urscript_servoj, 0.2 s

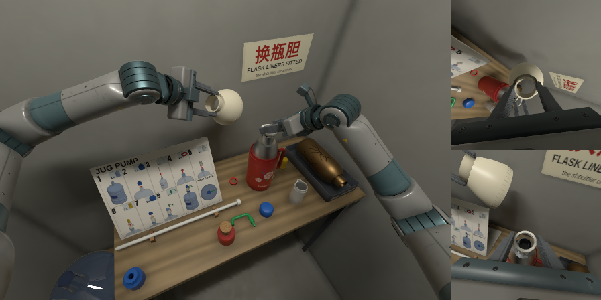R joints 48 30 -36 113 -129 79 12, 698 -87 334, 56 51 -65, 67 -74 0, 59. L joints 76 47 -67 125 -129 66 154, 669 113 433, 69 -44 -57, 62 -4 78, 56. Torso joints 888. Base. Camera 137 10 765, 70 8 -71, 12 -99 0
servoj([0.8339, 0.5196, -0.6337, 1.9808, -2.2588, 1.3708, 0.2055]) # right
rq_move(137) # right
servoj([1.3346, 0.8219, -1.1686, 2.1890, -2.2472, 1.1483, 2.6941]) # left
rq_move(143) # left
set_torso([0.888])
set_base([0.000, 0.000, 0.0000])

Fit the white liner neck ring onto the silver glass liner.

servoj([0.8207, 0.5231, -0.6352, 1.9725, -2.2623, 1.3540, 0.1934]) # right
rq_move(149) # right
servoj([1.3342, 0.8219, -1.1684, 2.1890, -2.2481, 1.1476, 2.6944]) # left
rq_move(162) # left
set_base([0.000, 0.000, 0.0003])
